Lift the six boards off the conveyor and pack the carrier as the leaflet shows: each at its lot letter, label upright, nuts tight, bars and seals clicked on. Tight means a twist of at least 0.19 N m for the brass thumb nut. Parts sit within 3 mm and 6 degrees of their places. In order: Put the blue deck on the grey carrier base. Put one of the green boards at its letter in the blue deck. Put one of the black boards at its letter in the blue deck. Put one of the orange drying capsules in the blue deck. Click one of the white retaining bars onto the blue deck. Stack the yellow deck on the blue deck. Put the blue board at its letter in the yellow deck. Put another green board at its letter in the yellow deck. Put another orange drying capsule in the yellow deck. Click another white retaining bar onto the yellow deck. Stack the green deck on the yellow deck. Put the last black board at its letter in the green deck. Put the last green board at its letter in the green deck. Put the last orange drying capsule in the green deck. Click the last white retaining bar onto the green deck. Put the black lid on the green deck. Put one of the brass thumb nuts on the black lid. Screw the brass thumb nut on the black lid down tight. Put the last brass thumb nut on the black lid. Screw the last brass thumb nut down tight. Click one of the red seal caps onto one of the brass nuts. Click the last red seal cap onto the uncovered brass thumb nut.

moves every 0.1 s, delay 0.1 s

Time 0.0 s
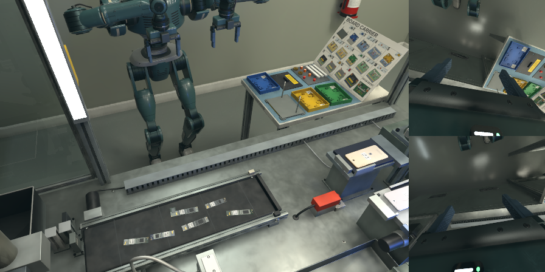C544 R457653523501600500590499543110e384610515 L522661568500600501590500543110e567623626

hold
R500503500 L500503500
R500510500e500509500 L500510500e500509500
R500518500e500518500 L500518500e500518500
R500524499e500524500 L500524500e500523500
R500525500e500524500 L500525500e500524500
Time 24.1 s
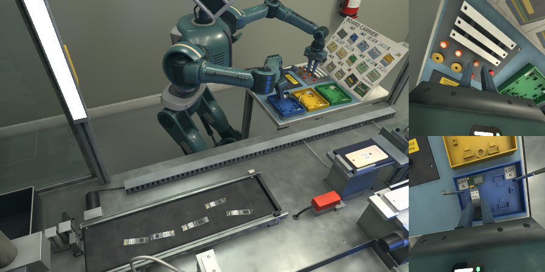C544 R593719546532594512535500406019e551648472 L647723609500600500565500424020e587651652

R500513499
R500510499
R500508500
R500505500
R500503500
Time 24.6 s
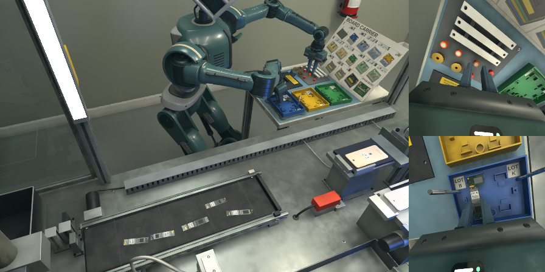C544 R593724546533594513535500406019e551651471 L647723609500600500565500424020e587651652

hold
hold
R500501500500500500510
R500500500500500500507e501497500
Re500497501
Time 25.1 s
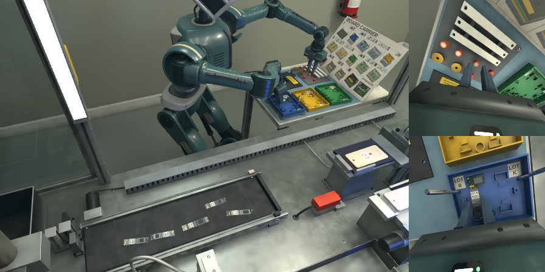C544 R593725546533594513535500406026e551652472 L647723609500600500565500424020e587651652

hold
R500497500
R500491500
R500481500
R500470500500501500500
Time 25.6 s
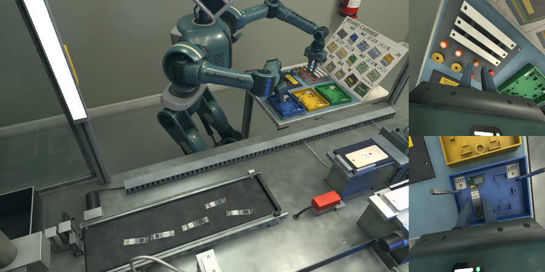C544 R593722546533594513535500406026e551650472 L647723609500600500565500424020e587651652

R499461496500507500500
R496454489500517500500
R490458477500525500500e491470489
R483470463500528500500e486474479
R478484453500528500500e482483471
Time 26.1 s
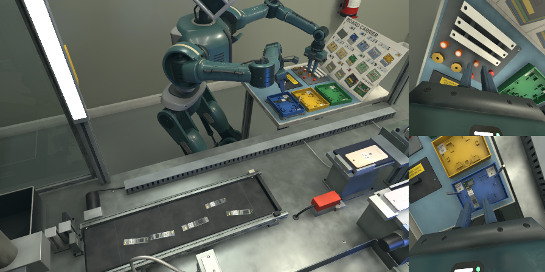C544 R591704541535594506514500401026e548638468 L647723609500600500565500424020e587651652

R476493448500528500500e479490467
R475499447500528501500e478494469
R474501447500528501500e476495470
R473501447499529501500
R473501447499529501500
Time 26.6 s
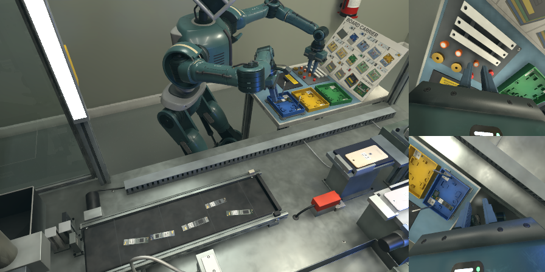C544 R577699512533594487459501409026e536632452 L647723609500600500565500424020e587651652

R473501447499529501503
R472501447500528501500
R472501447500528500500
R472501448499528500500e460501473
R472501448499529501500e459501477
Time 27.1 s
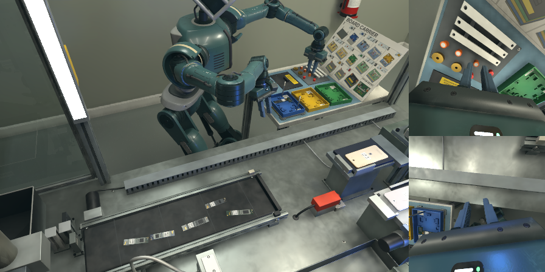C544 R562699485522594473419501441029e519633436 L647723609500600500565500424020e587651652

R473501449500528501500e457504480
R472502448500528501500
R472503449500528501500
R472505451499528501503
R473506451499528500500
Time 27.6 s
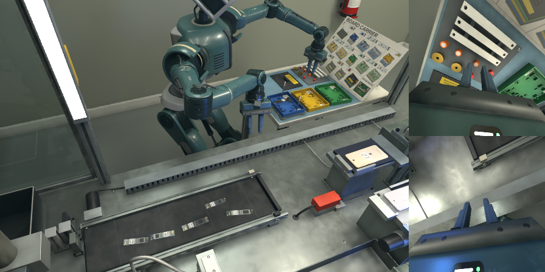C544 R547700458504594466401501489029e494636425 L646723609500600500565500424020e587651652

R472507450499528500500
R473507451500528500500
R473507452500528501500e462510499
R473507452499528501500e466508501
R474507453499527500500e472508503
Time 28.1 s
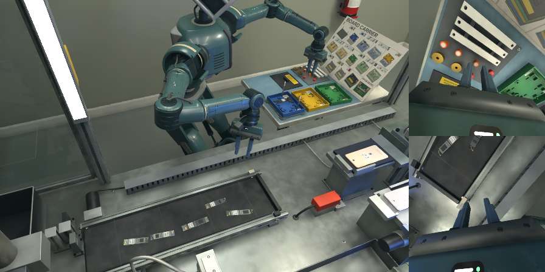C544 R532704431486594469408500540032e471643422 L647723609500600500565500424020e587651652

R473508453500527500500
R473507452500528500500
R473508452499528500500
R476511456499526500500
R479515460499525501500
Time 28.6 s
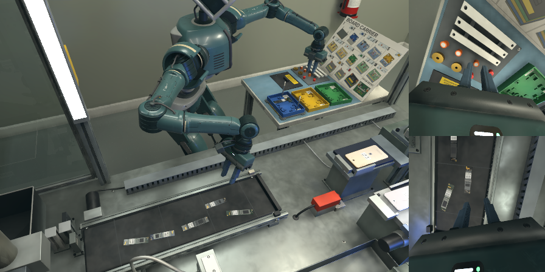C544 R517708406473594480440500580032e458648424 L647723609500600500565500424020e587651652

R484519470499520501500
R491522483499513500500
R496518493499507499500
R500511498
R501505500500500500500
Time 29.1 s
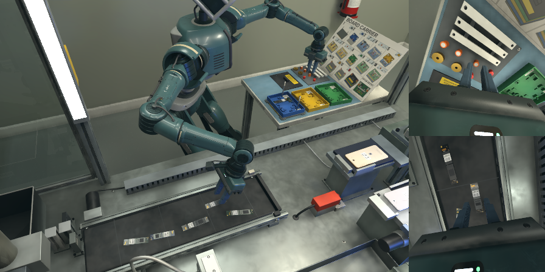C544 R511718395468594487464500593032e458650424 L647723609500600500565500424020e587651652

hold
hold
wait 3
L499505500
R500501500 L499509500
R500506500 L499511501
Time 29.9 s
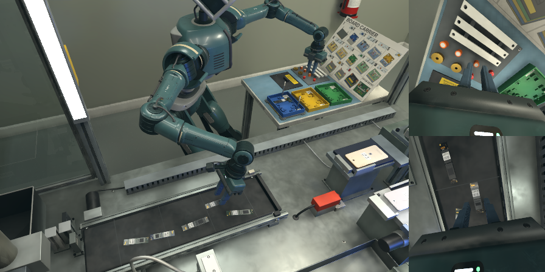C544 R511718395468594487463500593032e459650424 L646725609500600500565500424020e587651652

R500512501 L500510501
R500513501 L500509500
R500509500 L500506500
R500505500 L500503500
hold
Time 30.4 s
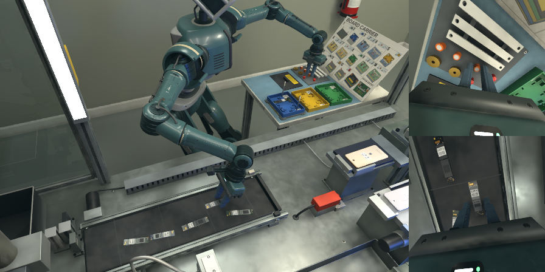C544 R511723396468594487464500593032e460650424 L646729609500600500565501424020e587653651

hold
R500501500500499500481 L500500499500500500488
hold
hold
hold
hold
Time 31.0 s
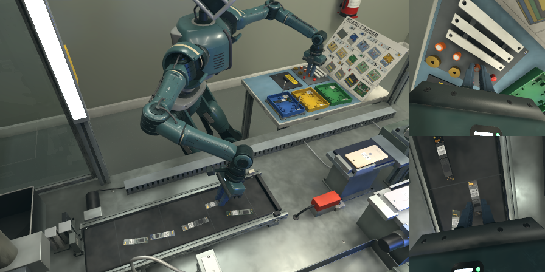C544 R512723396468594487463500593019e460650424 L646729609500600500565500424013e587653651

hold
R500494500500500500493
R500487501500500500504
R504475504500497500500
R509468509500493500500
R519469520500483500500
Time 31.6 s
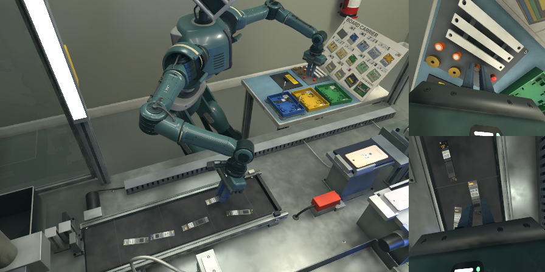C544 R513716397469594486460500592019e459650424 L646729609500600500565500424013e587653651

R527475530500475500500e510492499
R534480536500470501500e517489497
R536484538501470501500e522489496
R537486540501469500500e524489497
R536486540501470500500e527488498
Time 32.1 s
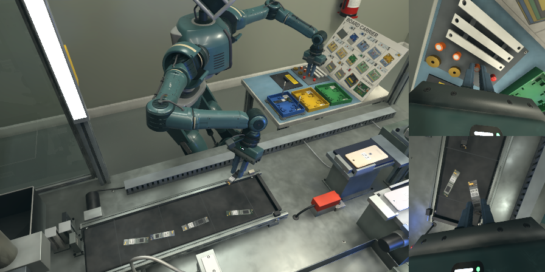C544 R529704414478594473422500562019e465646423 L646729609500600500565500424013e587653651

R537485540500470500500e529487499
R538485541500469500500e531486500
R538488541501469500500e533486502
R538491542501469500500e535487504
R539495543501469499500e536489506
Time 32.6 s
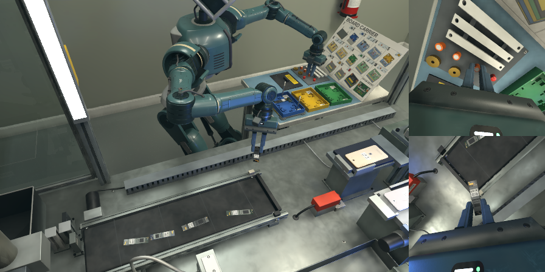C544 R549697435496594466401500510019e481638422 L646729609500600500565500424013e587653651

R538498543501470499500e538491509
R539499544500469500500e539492510
R538500543500469500500e537493512
R539500544501469499500
R539500545501469499500
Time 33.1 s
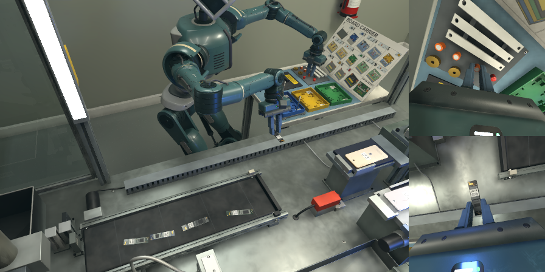C544 R569696458515594469411500455019e502633427 L646729609500600500565500424013e587653651

R538500544500470500500
R538500545500469500500
R537501545501469499500e531499520
R536500545501469499500
R532500548501469500500
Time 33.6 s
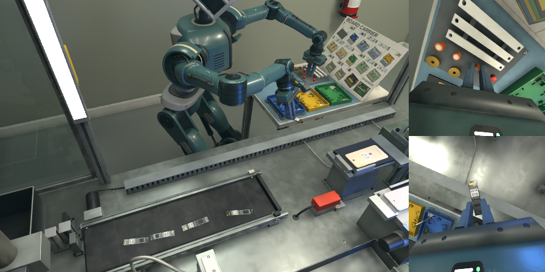C544 R590696482530594482449500414019e521633437 L646729609500600500565500424013e587653651

R525500552501470500500
R515500555500470499500
R506500558500469499500
R501500558501469499500e519501522
R499502556501471500500
